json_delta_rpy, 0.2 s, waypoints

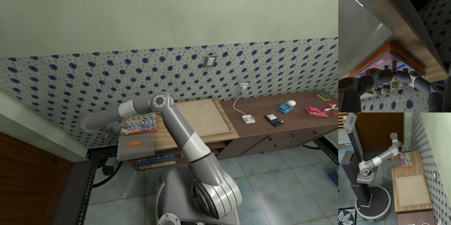R 429 518 917, 42 -27 -86, 54 84 0, 3, tips 0 -15 158, 30 116 164, 0 11 160, -30 119 162. Base. Camera 16 162 1652, 62 4 -78, 7 -100 0

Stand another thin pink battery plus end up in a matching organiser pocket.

{"arm": {"position": {"x": -1.8, "y": 1.1, "z": -9.2}, "rotation": {"roll": 10.8, "pitch": 16.3, "yaw": 1.2}, "grip": 0.01, "thumb": {"thumb_x": 0.0, "thumb_y": 1.3, "thumb_z": -0.5}, "index": {"index_x": 0.0, "index_y": 4.0, "index_z": -3.5}, "middle": {"middle_x": 0.0, "middle_y": -2.6, "middle_z": -1.5}, "ring": {"ring_x": 0.0, "ring_y": 1.1, "ring_z": -0.9}}, "base": {"forward": 0.5, "left": 0.0, "turn_left": 0.0}}
